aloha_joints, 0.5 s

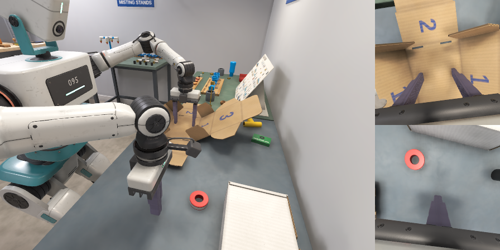R joints 115 45 -117 87 -73 85 -137, 513 -293 845, -1 -4 -100, -10 -99 4, 0. L joints 115 32 -122 86 -67 75 -52, 519 197 815, 0 1 -100, 99 -13 0, 80. Torso joints 216. Base. Camera 612 -553 1255, -9 85 -52, 99 12 3
[2.007, 0.552, -2.128, 1.505, -1.175, 1.307, -0.908, 0.62, 2.014, 0.782, -2.035, 1.514, -1.277, 1.481, -2.397, 0.00, 0.216, 0.000, 0.000, 0.000]

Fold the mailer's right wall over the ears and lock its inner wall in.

[1.987, 0.362, -2.090, 1.478, -1.134, 1.270, -0.738, 0.62, 2.014, 0.781, -2.034, 1.512, -1.277, 1.481, -2.398, 0.00, 0.215, 0.000, 0.000, 0.000]
